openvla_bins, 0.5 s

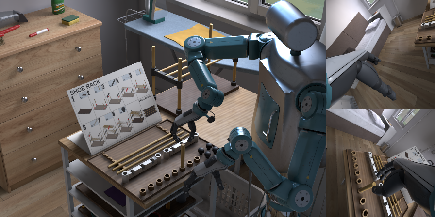R 82 122 2097, -1 85 52, -99 -6 9, 31, tips 15 24 124, 24 70 125, 7 70 126. L 136 267 1727, 0 85 52, 98 -9 15, 96, tips 15 12 123, 21 -106 124, 4 -106 125. Base. Camera 1362, 0 -85 -52

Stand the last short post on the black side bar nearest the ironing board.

128 136 134 128 128 128 82 128 128 128 128 128 128 128 128 128 128 128 128 128 128 128 255 128 128 128 128 128 128 128 128 128 128 128 128
